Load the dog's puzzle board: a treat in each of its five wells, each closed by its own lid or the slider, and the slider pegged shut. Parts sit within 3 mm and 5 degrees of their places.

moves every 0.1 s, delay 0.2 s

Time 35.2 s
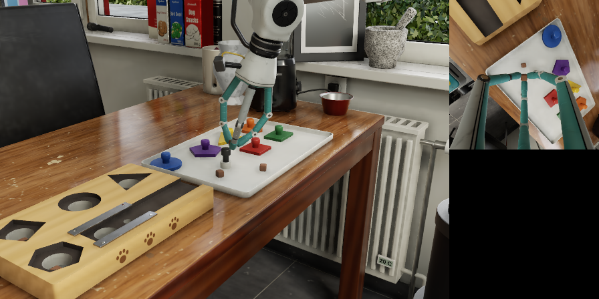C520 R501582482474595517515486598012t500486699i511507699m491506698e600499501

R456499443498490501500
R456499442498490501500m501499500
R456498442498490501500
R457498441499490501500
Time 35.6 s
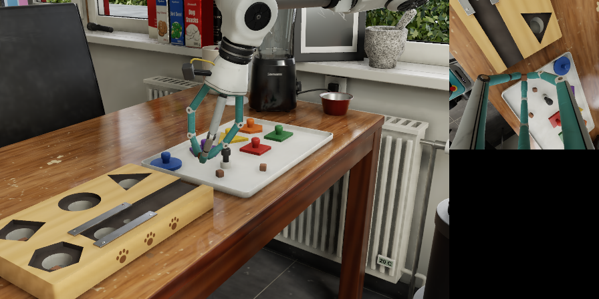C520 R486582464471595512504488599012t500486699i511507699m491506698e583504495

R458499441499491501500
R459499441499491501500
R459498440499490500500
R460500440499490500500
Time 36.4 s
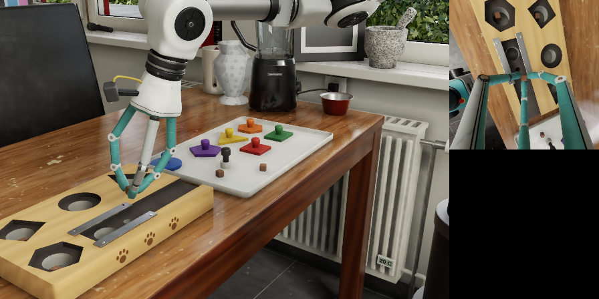C520 R458583426469595503482491598012t500486699i510507699m491506698e550509475

R492523486
R497519494500499500500
hold
hold
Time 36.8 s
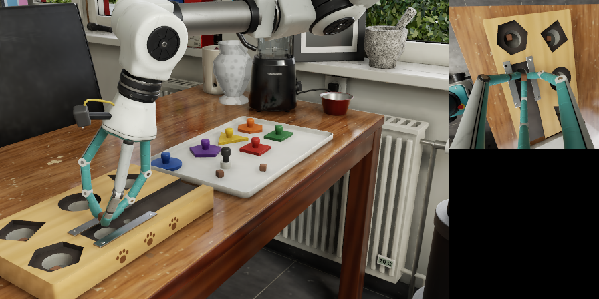C520 R452589417469595501478492597012t500486699i510507699m490505698e546512469

hold
hold
hold
hold
R501499499t500505499i496494498m501500500
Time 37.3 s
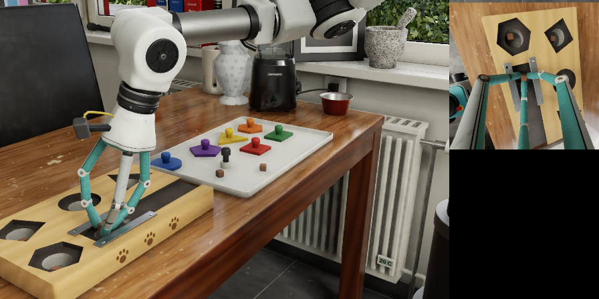C520 R452592417469595501477492597012t500487699i510507699m490505698e546512469

R501498499t500499500i500500501m500500501
R501497499i501500500m499500500
R500495499t500498500i501500500m498501500
R500493499t500498500i502500499m497501499e501501501
R500489500t500498500i502501500m497502500
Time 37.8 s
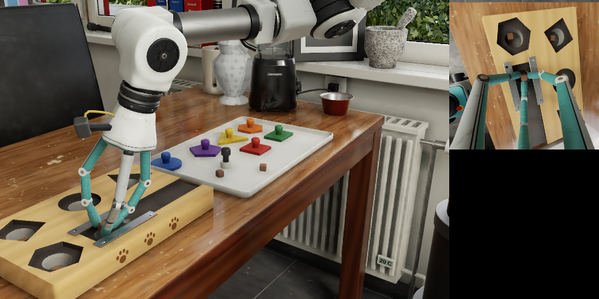C520 R452591417469595501477492597015t500484699i512508700m489506698e546512469

R503483503500501500500t500495500i506503500m494503501
R507477509500502500500m495503501
R517477522501504500500i504502500m496503501
R528481535501506500500m498502500
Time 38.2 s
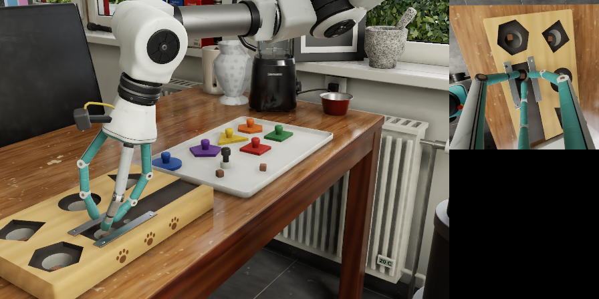C520 R453587418469595501478492597027t500479699i517511700m484509699e547511471

R537489546501508500500
R541494551501508500500
R543498553502509499500m499500500e548496534
R543499553502509499500
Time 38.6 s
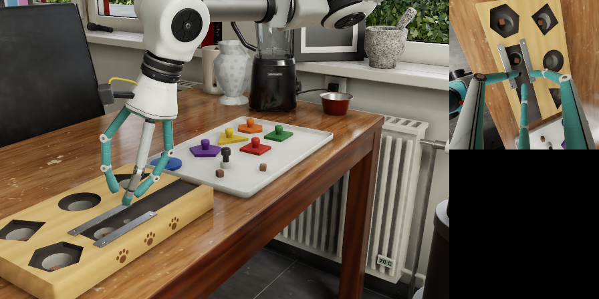C520 R463582432469595504485491598030t500479699i518511700m482511699e558508482

R544499553502509499500
R544499552502509499500
R545499552502509499500
R545499551502509499500
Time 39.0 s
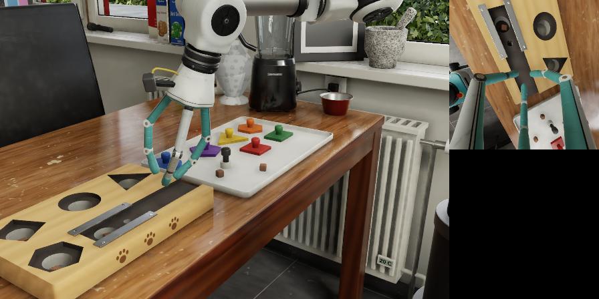C520 R477582450470595509495489599030t500479699i518511700m481511699e574506492

R546499551502509499500
R546499551502509499500
R546499550502508499500
R546499550502508499500
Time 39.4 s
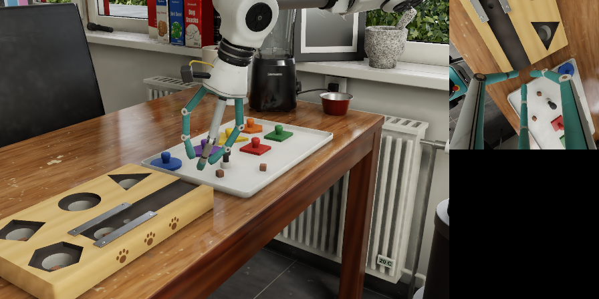C520 R493582467472595514505487599030t500479699i518511700m481511699e591502499

R548500549502508499500
R548502548501509499500
R546509546501508499500
R541517542501508500500
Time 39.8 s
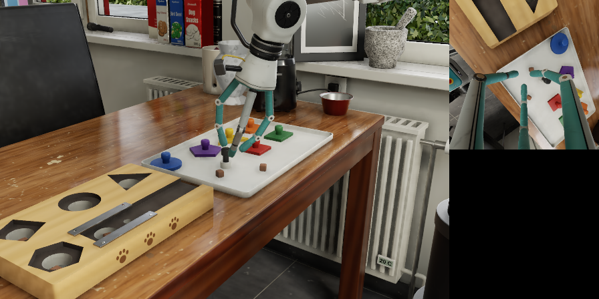C520 R508582483474595518514485598030t500479699i518511700m481511699e608495503

R532526531501506500500
R522529521501504500500
R512527510
R506521505
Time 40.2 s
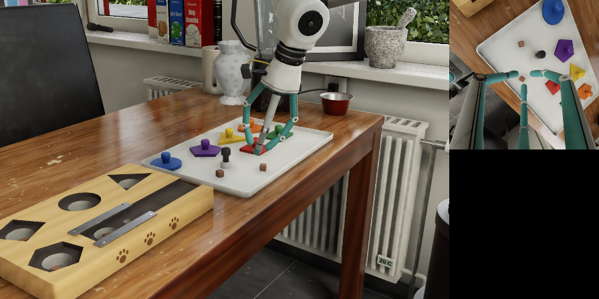C520 R520589495475595520521485597030t500479699i518511700m481511699e619492503

R503513501
hold
hold
hold
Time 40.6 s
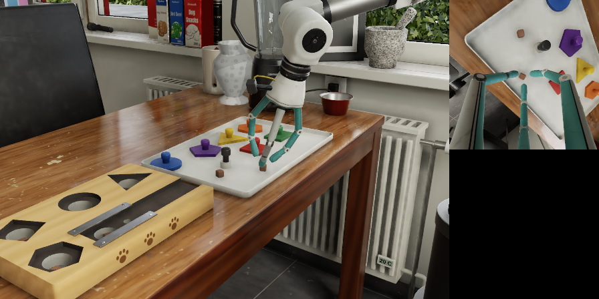C520 R521595497476595521522484596030t500479699i518511700m481511699e620494502

R500499498
hold
R500503498t500505500i495497500m504498500
R500512499
R500515499t500505500i495497500
R500512498t500505500i495497500m504498500
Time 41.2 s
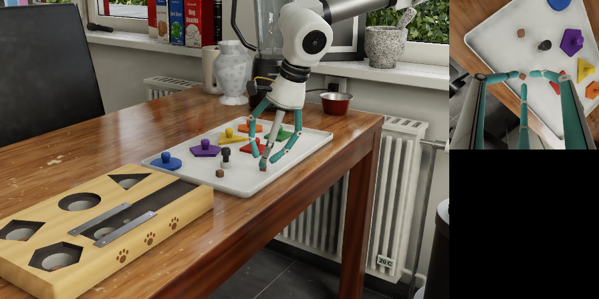C520 R521596497476595521522484596023t500483699i515509700m484509699e619494502

Rt500505500i495497500
Rt500505500i495497499m504498500
Rt500502499i495497498m503497499
Rt500505498i490494496m508494497
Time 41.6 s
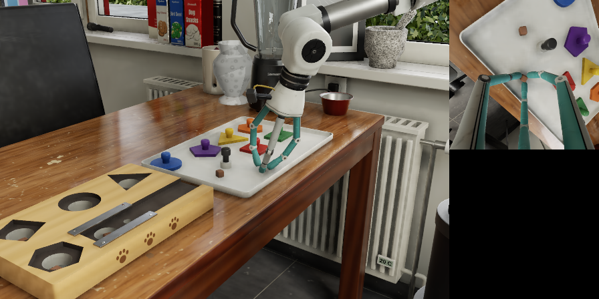C520 R521599497476595521522484596016t500487700i512507700m486509699e619496501

Rt500509496i485492494m513491495
Rt500510496m513491495
R500498499i486493494
R500492499t500508497
